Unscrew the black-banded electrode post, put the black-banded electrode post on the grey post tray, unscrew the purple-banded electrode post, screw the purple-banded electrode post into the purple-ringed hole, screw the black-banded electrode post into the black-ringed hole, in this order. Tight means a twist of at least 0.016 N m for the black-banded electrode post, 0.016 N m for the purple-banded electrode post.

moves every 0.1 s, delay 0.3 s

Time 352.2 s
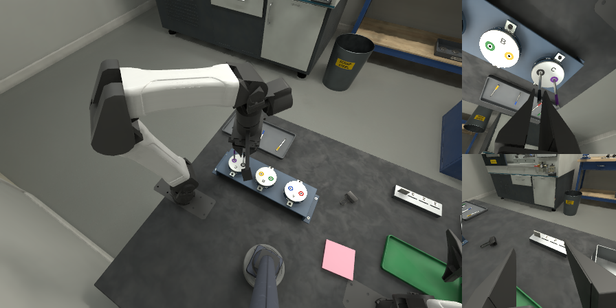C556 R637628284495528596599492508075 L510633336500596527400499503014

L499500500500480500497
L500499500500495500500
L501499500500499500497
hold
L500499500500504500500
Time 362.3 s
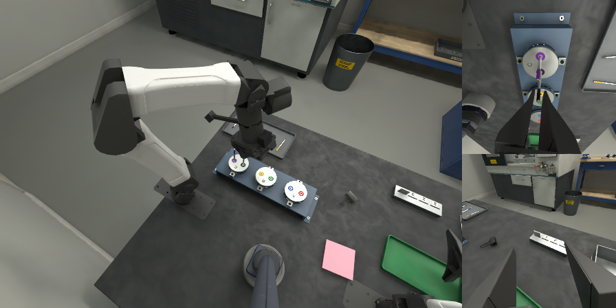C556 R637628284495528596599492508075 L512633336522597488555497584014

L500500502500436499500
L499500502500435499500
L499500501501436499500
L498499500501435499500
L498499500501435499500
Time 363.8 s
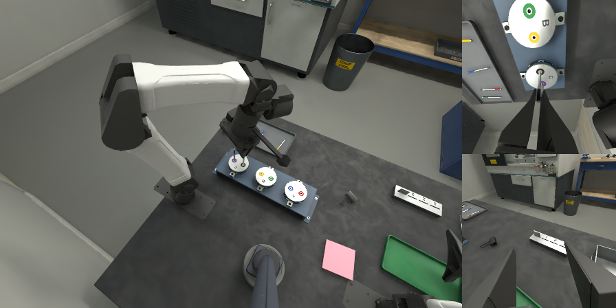C556 R637628284495528596599492508075 L510633336483596522420500440005

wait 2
L500500500500512500500
L500500502500535501504
L500500503500554501500
L501500503499562501500
L502500502500564501500
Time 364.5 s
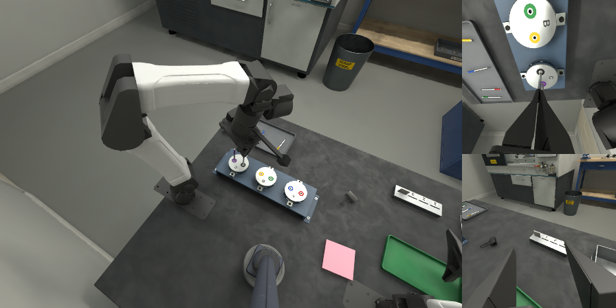C556 R637628284495528596599492508075 L510633336485596524414500448004

L503500502500564501500
L503500502500565501500
L504500502500565501500
L504500501501565500500
L504500500501564500500
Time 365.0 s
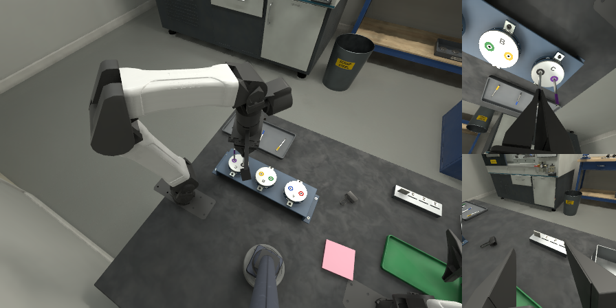C556 R637628284495528596599492508075 L511633337510596525411498545004

L504500500500564500500
L504500500500564500500
L503500499500565500500
L503500498500564500500
L502500497500564500500
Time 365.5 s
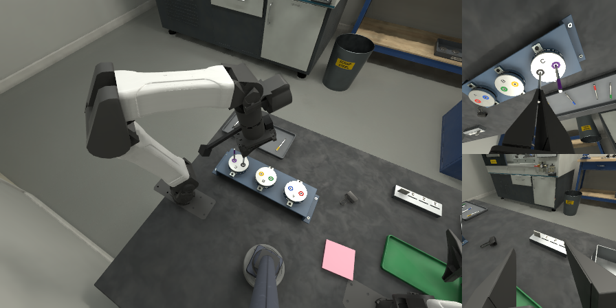C556 R637628284495528596599492508075 L511633337525597501507497600004

L501500497499566500500
L500500497499565500500
L500500497499565501500
L499500497499552501500
L500500498499529500500
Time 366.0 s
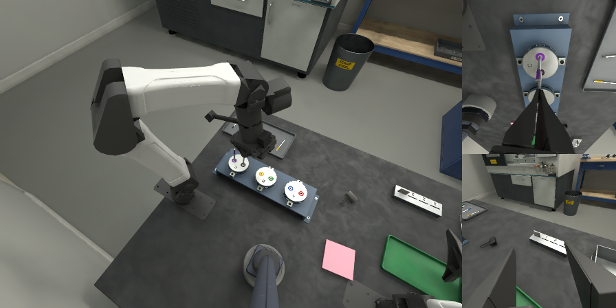C556 R637628284495528596599492508075 L512633336514597480586498552004

hold
hold
L501500499499500500510
hold
hold
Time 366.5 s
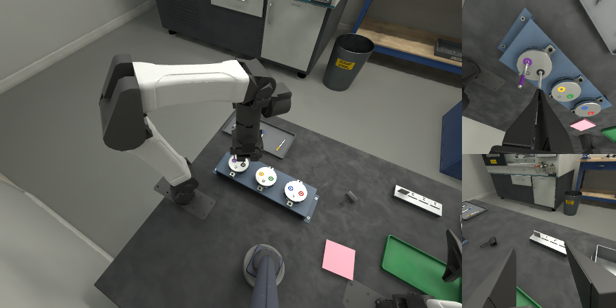C556 R637628284495528596599492508075 L511633335500597476600499496004

hold
L501499499499496500500
L502500499499476499500
L502500500500454499500
L502500501500439498500
L502500501500435498500
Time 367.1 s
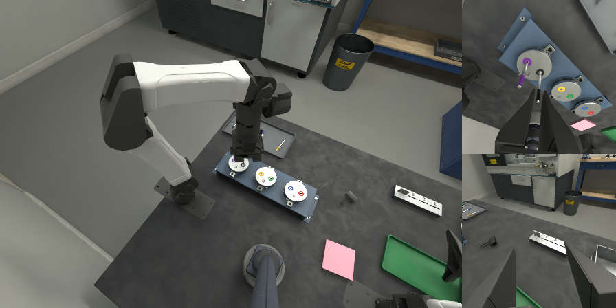C556 R637628284495528596599492508075 L512633335503597476600499506014

L502500501500435498500
L501500501500436498500
L501500501500437498500
L500500502500435498500
L500500502500434498500
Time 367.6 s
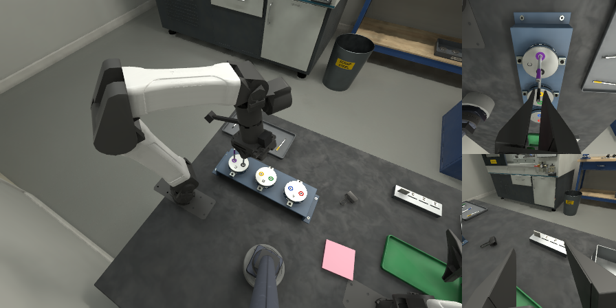C556 R637628284495528596599492508075 L512633336524597491547497588014

L499500502500435498500
L498499501500436499500
L498499501500436499500
L498500501501436499500
L498500501501436499500
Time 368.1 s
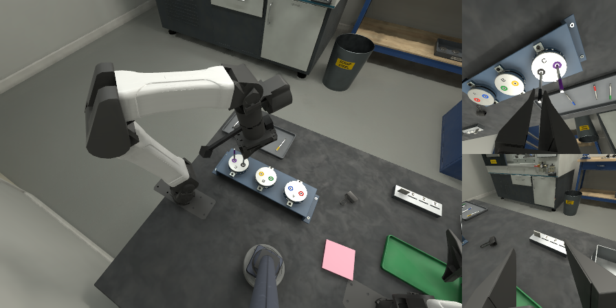C556 R637628284495528596599492508075 L511633336523596514454497589014

L497500500501436499500
L497499500501437499500
L498500499501436499500
L499500499501440499496
L499500500501459500500
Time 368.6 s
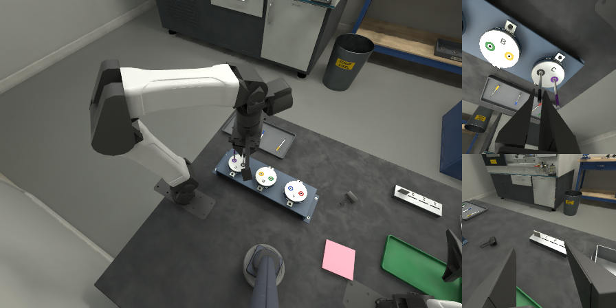C556 R637628284495528596599492508075 L510633336500596527400499504014

L499500500500481500497
L500500500500495500500
L500499500500499500497
hold
L501500500500504500500
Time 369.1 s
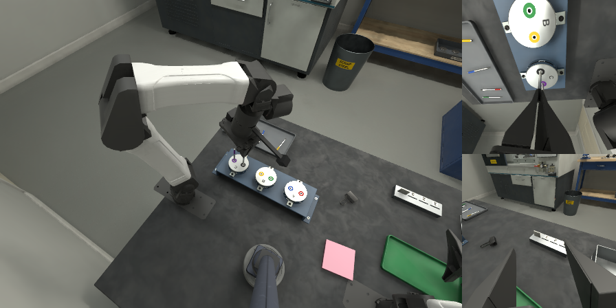C556 R637628284495528596599492508075 L510633336483596522419500441004

L501500501500523500504
L501500502500545501500
L501500502500559501500
L501500502499564501500
L502500502499564501500
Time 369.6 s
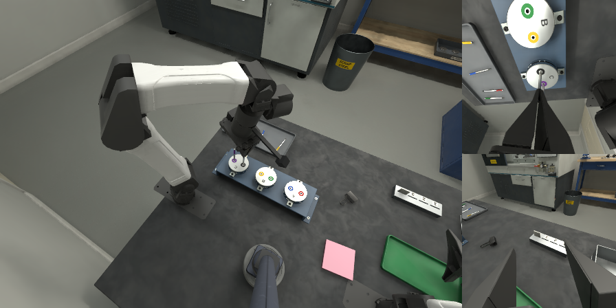C556 R637628284495528596599492508075 L510633336489596526407500464004

L503500501500565501500
L503500501500564501500
L503500501500564501500
L503500500500565501500
L503500500500565500500
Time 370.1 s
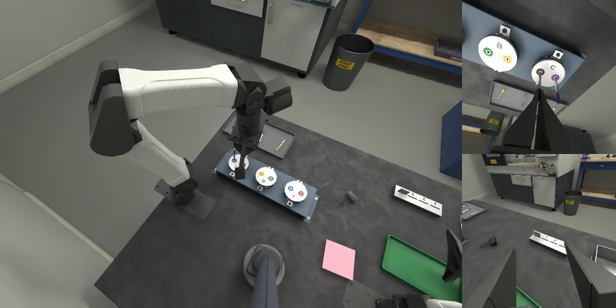C556 R637628284495528596599492508075 L511633337513596524416498555004

L503500499500565500500
L502500499500565500504
L502500498500564501500
L501500498500564501500
L500500498500565500500
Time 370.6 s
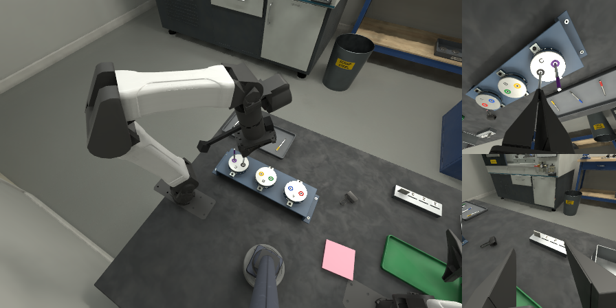C556 R637628284495528596599492508075 L512633337526597500508498600004

L500500497500564500500
L499500497499564501500
L499500498499561501500
L499500498499541501500
L500500499500520500500
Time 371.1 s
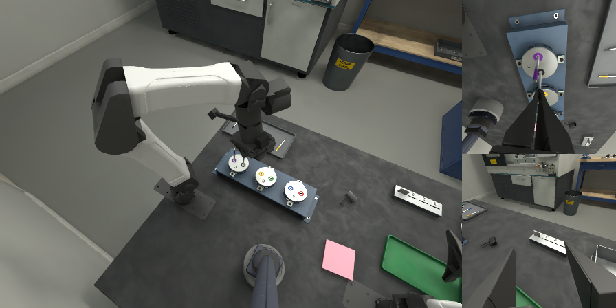C556 R637628284495528596599492508075 L512633336512597479591498542004

hold
hold
L500500500500500500510
hold
hold
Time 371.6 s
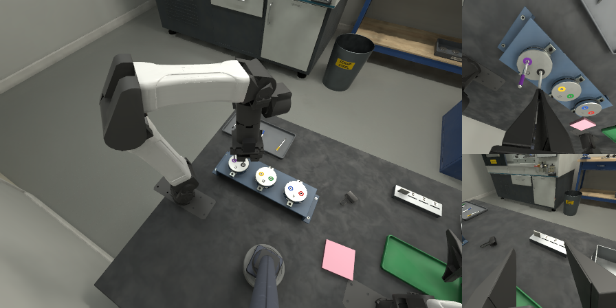C556 R637628284495528596599492508075 L511633335500597475600499496004

hold
L501500500500496500500
L501500501500476499500
L502500501500454499500
L503500501500440498500
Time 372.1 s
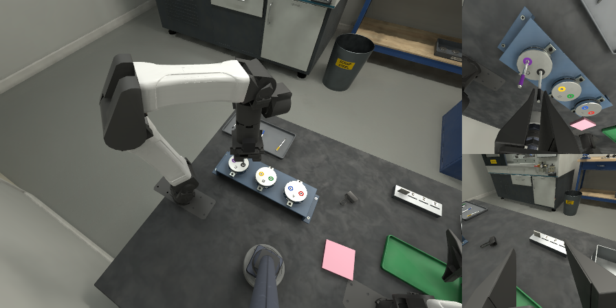C556 R637628284495528596599492508075 L511633335501597475600499501014

L502500501500436498500
L501500501500436498500
L501500501500436499500
L501500502500436499500
L501500502500436498500
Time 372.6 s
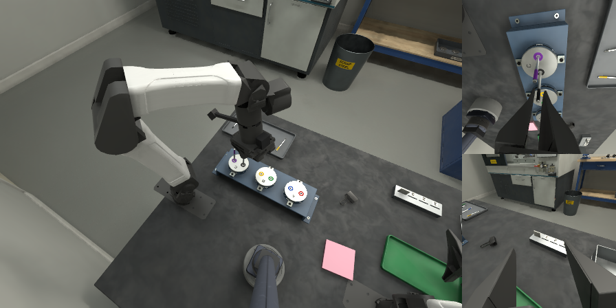C556 R637628284495528596599492508075 L512633336522597489555497583014

L500500502500435498500
L499500502500435498500
L499500501501435499500
L499500501501435499500
L498499501501436499500
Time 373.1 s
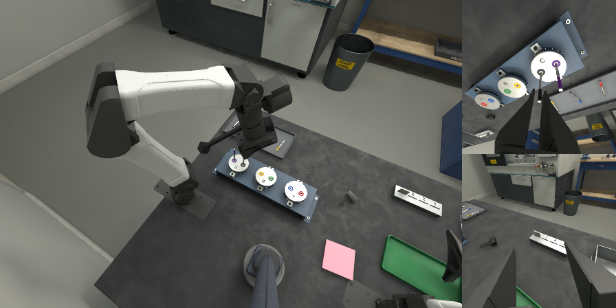C556 R637628284495528596599492508075 L511633336523597511465498593014

L497499500501436499500
L497500500501436499500
L497500500501436499500
L498500499501437499500
L499499499501440499496
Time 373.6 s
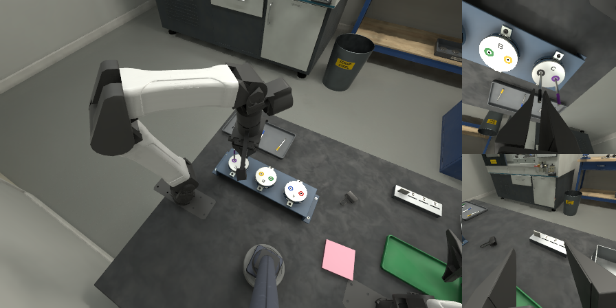C556 R637628284495528596599492508075 L511633336502596527401498514014

L499499500501459500500
L499500501501481500497
L500500500500495500500
L500500500500499500497
hold
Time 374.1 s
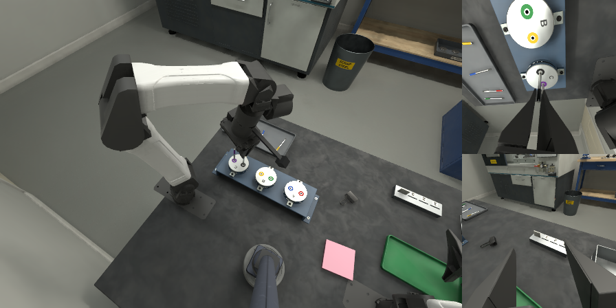C556 R637628284495528596599492508075 L510633336483596523419500441005

L500500500500503500500
L500500501500523500504
L500500502500546501500
L501500503500560501500
L502500502499563501500
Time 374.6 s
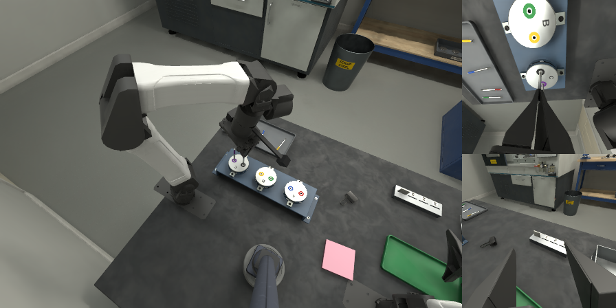C556 R637628284495528596599492508075 L510633336487596525410500456004

L502500502499563501500
L503501501500564501500
L503501501501565501500
L504501501500564501500
L504500501500564501500
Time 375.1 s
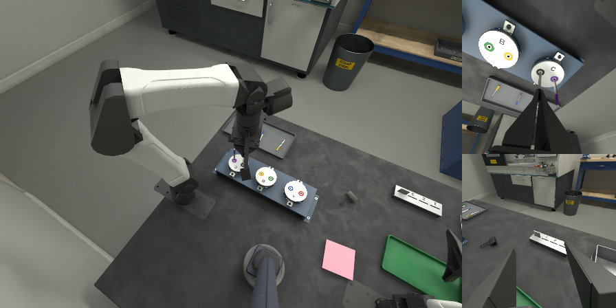C556 R637628284495528596599492508075 L511633337513596524417498555004

L504500500500565501500
L503500499500565500500
L503501499500565500500
L502501498500566500500
L502501498499566500500
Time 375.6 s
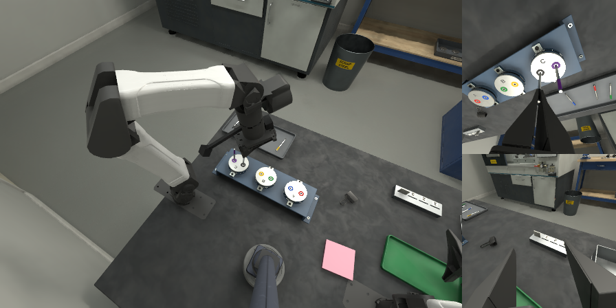C556 R637628284495528596599492508075 L511633336525597501507497600004

L501500498499564501500
L500500497499564501500
L499500497499564500500
L499500497499561500500
L499500498499541500500
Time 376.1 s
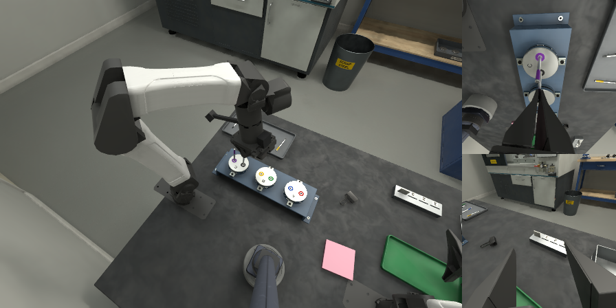C556 R637628284495528596599492508075 L512633336514597480586498552004

L500500498499519500500
L500500499
hold
L500500499500501500510
hold
